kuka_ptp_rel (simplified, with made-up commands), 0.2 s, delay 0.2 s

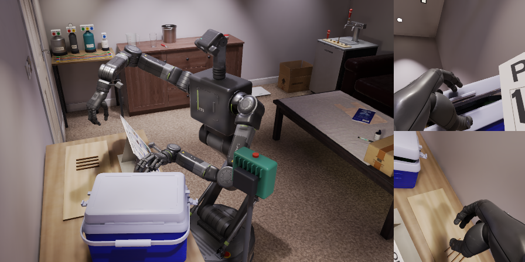R joints 128 52 -117 99 95 -66 37, 510 -263 1107, -14 -2 -99, 98 13 -14, 28, tips 15 25 125, 24 68 125, 6 68 126, -10 40 66, -21 39 59. L joints 43 18 -75 105 -60 -97 95, 523 75 998, 90 21 -38, -30 -33 -89, 61, tips 15 -8 124, 24 -85 126, 5 -84 126, -10 -40 66, -22 -39 60. Torso joints 307. Base. Camera 1085 1053 1817, -58 -65 -49, -75 66 0

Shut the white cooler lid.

R: PTP_REL {A1 0.02, A2 0.08, A3 -0.01, A4 0.04, A5 0.00, A6 0.00, A7 -0.03}
R: GRIP(27.7)
L: PTP_REL {A1 -0.16, A2 -0.35, A3 -0.17, A4 0.19, A5 -0.34, A6 -0.37, A7 -0.37}
L: GRIP(67.5)
L: SET_middle({middle_x 0.3, middle_y -0.9, middle_z -0.1})
